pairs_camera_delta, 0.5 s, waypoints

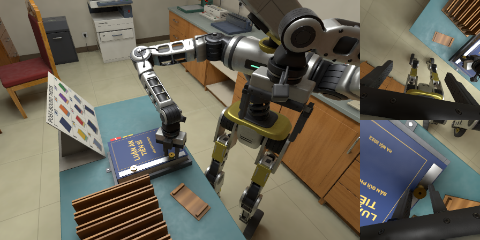R -35 142 884, 0 77 64, 95 20 -23, 35. L 201 9 495, -1 77 64, -77 -41 48, 110. Base. Camera 755, 1 -77 -64

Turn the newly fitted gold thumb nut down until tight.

R: position x=+0 y=+0 z=+0 grip=-35 | base forward=+0 left=+0 turn_left=+0.0
